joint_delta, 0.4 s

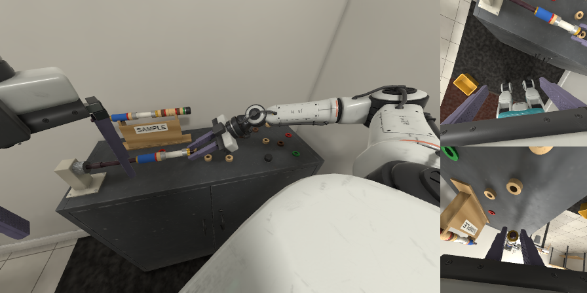R joints 98 87 -113 115 -57 27 114, 493 -268 82, 56 62 -55, -82 50 -26, 33. L joints 120 14 -87 93 -60 98 -98, 372 4 249, 0 0 -100, 0 -100 0, 128. Torso joints 381. Head -44 40. Camera 130 -59 456, 54 -53 -65, -70 -72 0

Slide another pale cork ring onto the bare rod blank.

R507499504498488520514515 E500500
